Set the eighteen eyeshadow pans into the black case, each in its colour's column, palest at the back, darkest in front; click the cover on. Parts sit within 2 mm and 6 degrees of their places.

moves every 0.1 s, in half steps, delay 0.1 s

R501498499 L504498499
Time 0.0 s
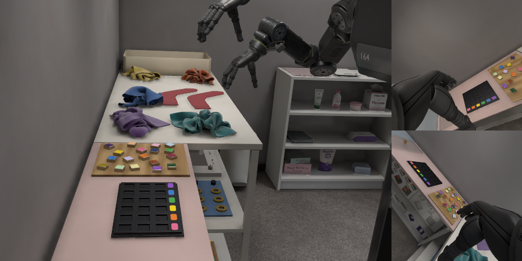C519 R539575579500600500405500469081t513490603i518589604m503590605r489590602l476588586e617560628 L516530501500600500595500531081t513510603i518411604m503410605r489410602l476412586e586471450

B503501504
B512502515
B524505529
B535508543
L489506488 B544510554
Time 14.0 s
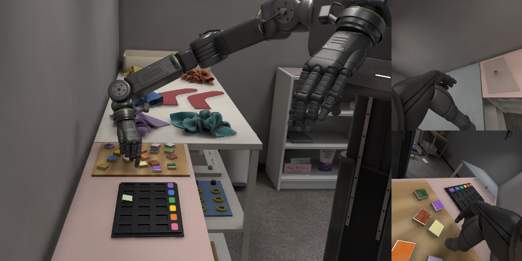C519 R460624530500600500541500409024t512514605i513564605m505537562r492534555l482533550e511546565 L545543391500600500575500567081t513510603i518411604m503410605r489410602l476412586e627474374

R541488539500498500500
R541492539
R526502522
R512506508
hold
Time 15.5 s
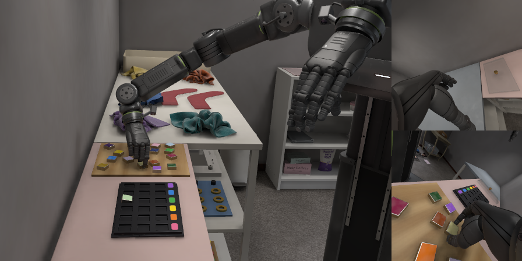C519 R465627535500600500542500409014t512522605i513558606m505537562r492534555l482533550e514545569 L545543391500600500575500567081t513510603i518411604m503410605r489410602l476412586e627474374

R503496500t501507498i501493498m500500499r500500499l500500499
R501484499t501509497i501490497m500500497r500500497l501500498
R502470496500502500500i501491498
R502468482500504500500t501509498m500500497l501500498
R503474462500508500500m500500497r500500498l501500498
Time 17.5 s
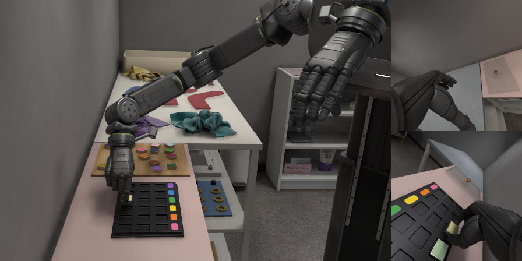C519 R464623471500600500511500401012t512523604i513557605m505538553r492535547l482535543e507559546 L545543391500600500575500567081t513510603i518411604m503410605r489410602l476412586e627474374

R501516499t500508498r499501500
hold
R501504501
R503500500
hold
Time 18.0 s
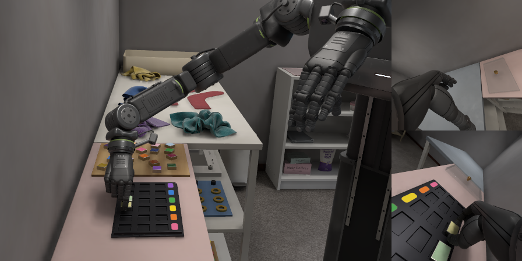C519 R464626471500600500511500401012t512523604i513557605m505538553r491536547l482535543e508560545 L545543391500600500575500567081t513510603i518411604m503410605r489410602l476412586e627474374

hold
R503502503500504500500t501504499i501495499
R503504503500506500500t501500500i500499500
R503504503t500499500i500501500
R503500503t500499500i500502500
R501488501t500498500i500502500
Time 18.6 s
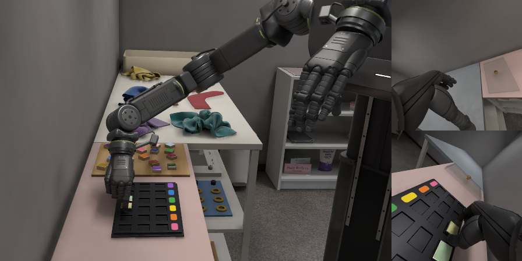C519 R464627471500600500508500400015t512521605i512558605m505538553r491536547l482535543e508560545 L545543391500600500575500567081t513510603i518411604m503410605r489410602l476412586e627474374

R501476504t500497500i500503500
R495468518500506500500t500493500i500505500m500499503r500500501l500499503
R487466536500510500500m500500505r500498505
R474472564500516500500m500500505l500498505
R462478586500520500500m500500505r500499502
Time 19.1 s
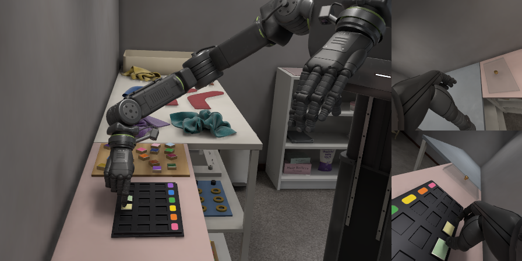C519 R463623474500600500506500400022t512516605i513563605m505537555r491535549l482534545e508558549 L545543391500600500575500567081t513510603i518411604m503410605r489410602l476412586e627474374

R452488608500522500500m500499504r500500502l500500502
R446492619500524500500m500499504l501500501
R444496626500524500500l501500501
R443498628501524501500r500500502l501500501e507470534
R444500629501524501500l500500501
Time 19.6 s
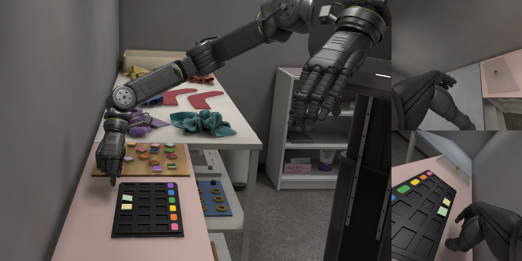C519 R452620497500600499489499401024t512514604i513564605m505536562r491534553l482533549e510550560 L545543391500600500575500566081t513510603i518411604m503410605r489410602l476412586e627474374

R444500626501524501500r500500502l500500501
R449500619501524501500
R452502608501524501500
R463506587501520501500
R474512564500516500500
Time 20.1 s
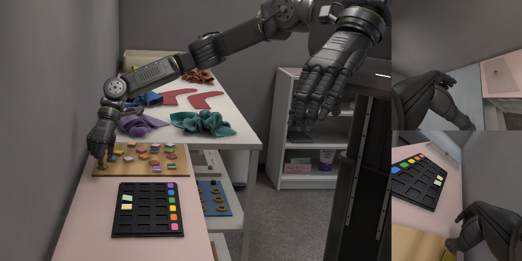C519 R441621520500600500474499404024t512514604i513564605m505536562r491534555l482533550e510548562 L545543391500600500575500567081t513510603i518411604m503410605r489410602l476412586e627474374

R485516538501510499500
R494516517
R501512504
hold
hold
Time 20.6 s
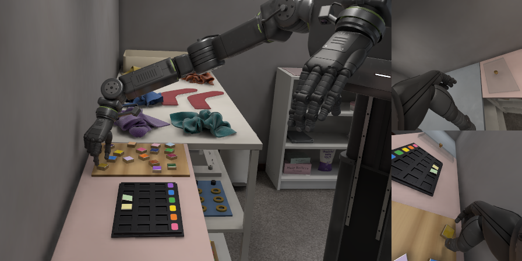C519 R437624528501600500467500406024t512514604i513564605m505536562r491534555l482533550e510550560 L545543391500600500575500567081t513510603i518411604m503410605r489410602l476412586e627474374

hold
hold
R503510500501498501500t500505500i500495500
R503522500
R503522500t500505500i500495500
R503512500500498500500t500504500i500495500
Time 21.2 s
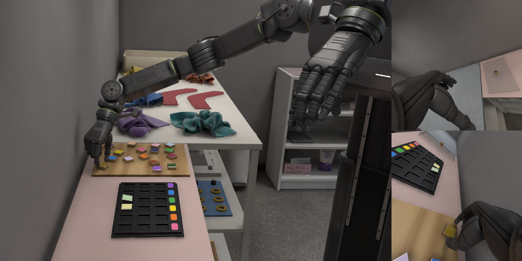C519 R437626528500600500467500406019t512517605i513561605m505536562r491534555l482533550e509551559 L545543391500600500575500567081t513510603i518411604m503410605r489410602l476412586e627474374

Rt500504500i500495500
Rt500504500i500495500
Rt500501500i500499500
R503496500t501505499i501494499m500500499r500500499
R503484500t501509497i502490497m500500497r500500497l501500498
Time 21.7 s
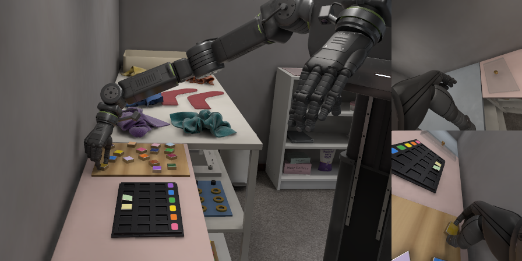C519 R437627528500600500468500405013t513521605i513557606m505536562r491534555l482533550e509553557 L545543391500600500575500567081t513510603i518411604m503410605r489410602l476412586e627474374

R504472499
R515468487499496501500t500510498i501490497m500500497
R527474470499492501500m500500497r500500498l501500498
R546484447500486500500t501511498r500500498e511478530
R563490429500482500500t501510498i501491498m500500497r500500498l500500498
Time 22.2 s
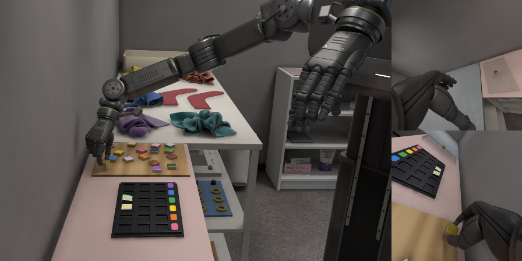C519 R440623524499600500471500404012t512521604i513555605m506537557r492534551l483533547e511549562 L545543391500600500575500567081t513510603i518411604m503410605r489410602l476412586e627474374

R578494413500480500500
R587496402499480499500m500500497r500500498l500500498
R590496397499478499500
R593496394499478499500
R593498394499478499500t501510498m500501499r500501498l500501499
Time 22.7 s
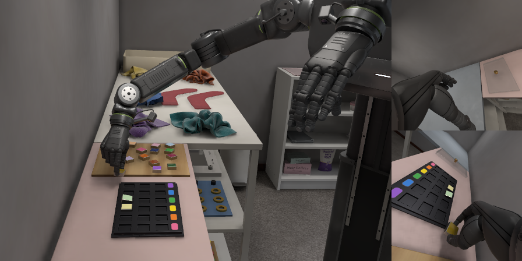C519 R455622507500600501484501401012t512521604i513555605m506537554r492533549l482533545e512546566 L545543391500600500575500567081t513510603i518411604m503410605r489410602l476412586e627474374

R593498394497478500500
R590498394497478500500
R590496394497478500500
R585496401500478500500
R578496410500480500500m500500499r500501499l500501499
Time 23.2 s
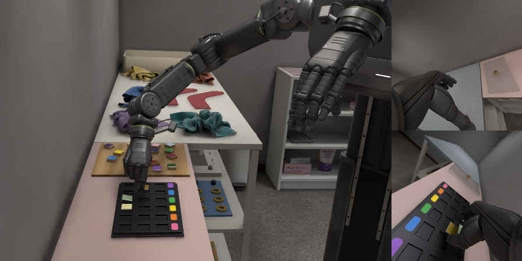C519 R475622484500600500501500400013t512522605i513556605m506538553r492534548l482534544e512550563 L545543391500600500575500567081t513510603i518411604m503410605r489410602l476412586e627474374

R561498428500482500500
R546500447499486499500
R528510469
R513518485
R507522496
